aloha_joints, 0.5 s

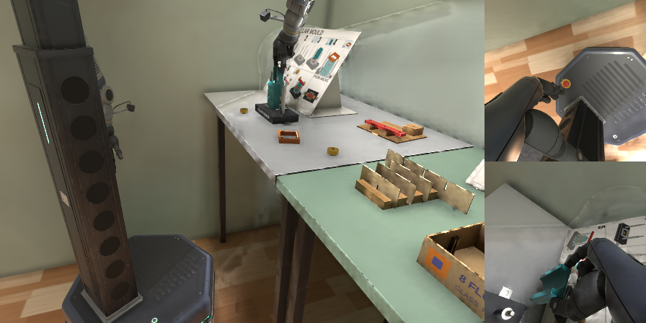R joints 43 58 -102 62 92 -35 -44, 550 -152 938, 0 0 -100, 59 81 0, 30, tips 15 17 124, 15 78 125, 6 45 62, -10 42 56, -22 41 51. L joints 12 -21 5 39 16 -29 53, 43 153 637, -16 -71 -69, 2 -70 72, 96, tips 15 12 123, 21 -106 124, 4 -106 125, -13 -107 122, -28 -104 102. Torso joints 794. Base. Camera -375 -800 1109, 67 60 -43, 67 -74 1
[0.205, -0.369, 0.087, 0.682, 0.282, -0.505, 0.931, 1.00, 0.015, 0.012, 0.123, 0.021, -0.106, 0.124, 0.004, -0.106, 0.125, -0.013, -0.107, 0.122, -0.028, -0.104, 0.102, 0.744, 1.013, -1.773, 1.082, 1.603, -0.617, -0.765, 0.31, 0.015, 0.017, 0.124, 0.015, 0.078, 0.125, 0.006, 0.045, 0.062, -0.010, 0.042, 0.056, -0.022, 0.041, 0.051, 0.794, 0.000, 0.000, 0.000]

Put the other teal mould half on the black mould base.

[0.205, -0.369, 0.087, 0.683, 0.280, -0.507, 0.933, 1.00, 0.015, 0.012, 0.123, 0.021, -0.106, 0.124, 0.004, -0.106, 0.125, -0.013, -0.107, 0.122, -0.028, -0.104, 0.102, 1.105, 1.006, -1.852, 1.280, 1.646, -0.743, -1.017, 0.15, 0.016, 0.041, 0.119, 0.018, 0.054, 0.120, 0.006, 0.045, 0.062, -0.010, 0.043, 0.056, -0.021, 0.041, 0.051, 0.793, 0.000, 0.000, 0.000]
